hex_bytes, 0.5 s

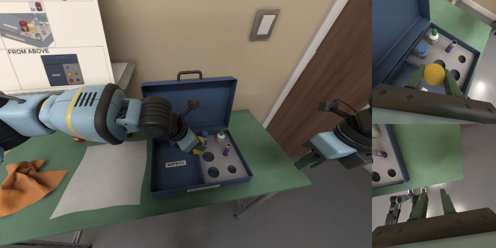R 327 311 167, -2 100 8, 98 1 18, 29. L 44 348 267, 53 80 28, 48 -1 -88, 43. Base. Head 0 44. Camera 458, 0 69 72, 100 0 0

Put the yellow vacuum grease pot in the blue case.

800800800800800800BBB8BC90F9E57707FD8A4A8B800800800800800
